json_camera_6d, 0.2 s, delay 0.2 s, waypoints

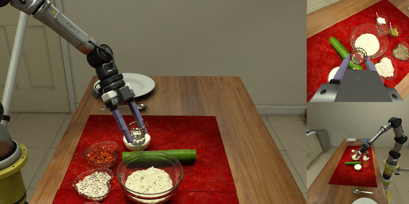R -47 90 888, 42 91 3, -69 34 -64, 44. Camera 613, -1 -89 -46
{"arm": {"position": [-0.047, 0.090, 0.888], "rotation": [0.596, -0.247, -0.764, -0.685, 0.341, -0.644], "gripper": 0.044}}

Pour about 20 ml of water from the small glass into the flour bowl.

{"arm": {"position": [-0.074, 0.045, 0.973], "rotation": [0.636, -0.259, -0.727, -0.635, 0.360, -0.684], "gripper": 0.033}}
